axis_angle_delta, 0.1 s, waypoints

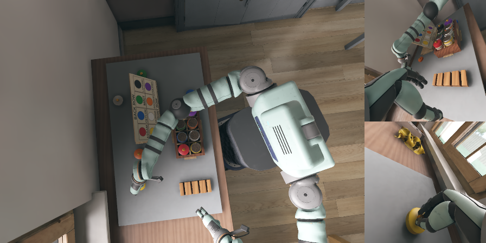R 714 -5 40, 0 0 -100, 84 55 0, 6, tips 13 29 104, 18 47 106, 3 48 105. L 469 202 164, 0 0 -100, -50 87 0, 59, tips 13 -3 105, 18 -75 105, 3 -75 105. Base. Camera 469 -70 1105, -5 -13 -99, -93 38 0

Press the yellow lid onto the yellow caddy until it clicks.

right position: -0.8 -0.1 2.4; rotation: -0.62 -0.71 -0.34 0.3; gripper: 0.0; thumb: 0.1 0.8 -0.2; index: -0.1 -0.7 -0.2; middle: 0.0 -0.1 -0.1
left position: 0.0 0.0 0.0; rotation: 0.98 -0.21 0.03 0.1; gripper: 5.9; thumb: 0.0 -0.1 0.0; index: 0.1 0.0 0.0; middle: 0.0 0.0 0.0
base: 0.0 0.0 0.0
